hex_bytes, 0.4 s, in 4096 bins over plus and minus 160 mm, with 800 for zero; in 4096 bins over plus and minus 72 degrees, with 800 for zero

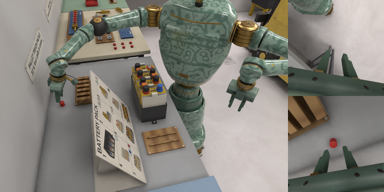R -425 709 755, -21 98 -2, 3 -2 -100, 36. L 420 655 645, 0 100 0, 81 0 -58, 32. Base. Camera 772, 1 68 74, 100 -1 0

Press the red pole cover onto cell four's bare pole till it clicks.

7FC8057FD7FF8017E1ACE800800800800800800B5C800800800
